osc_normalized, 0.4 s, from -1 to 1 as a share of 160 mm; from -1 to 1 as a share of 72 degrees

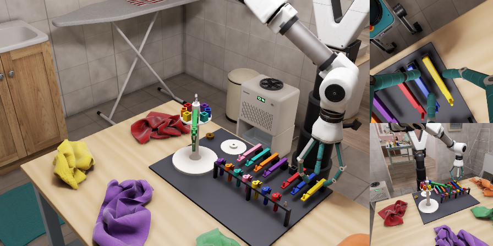R 432 193 71, 0 -1 -100, 90 43 0, 43, tips 0 -28 199, 24 14 199, -24 14 200. Base. Camera 1308 514 803, -61 -58 -54, -69 72 0

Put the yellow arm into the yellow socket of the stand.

[-0.005, 0.006, -0.005, 0.000, 0.000, 0.000, 0.50, 0.000, 0.000, 0.000, 0.000, 0.000, 0.000, 0.000, 0.000, 0.000, 0.000, 0.000, 0.000]
